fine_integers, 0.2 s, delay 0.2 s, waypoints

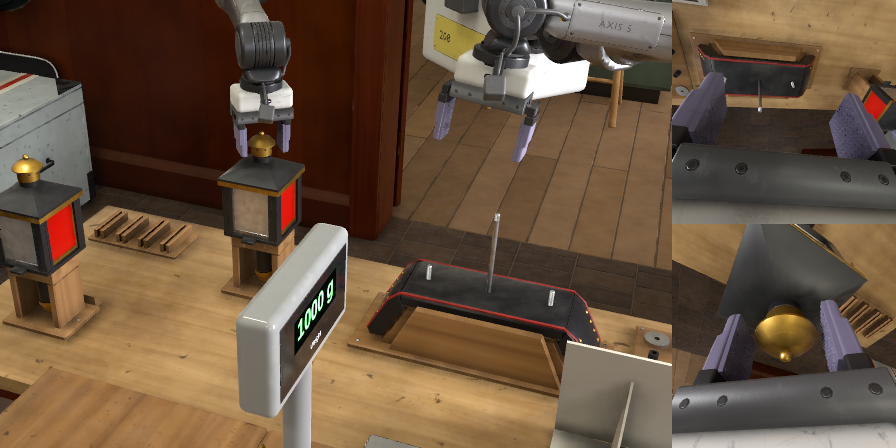R 512 28 1089, 0 0 -100, 99 -14 0, 60. L 384 455 1243, 15 -1 -99, 63 -77 10, 94. Base. Camera 1036 1287 1681, -41 -77 -48, -89 46 2
51185,2754,108853,23668,20595,-9,6024,38434,45450,124255,28903,10412,2066,9400,0,0,0

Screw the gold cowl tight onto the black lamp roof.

51185,2744,108833,13099,28502,28,6024,38427,45457,124262,28906,10413,2066,9400,-2,11,-1
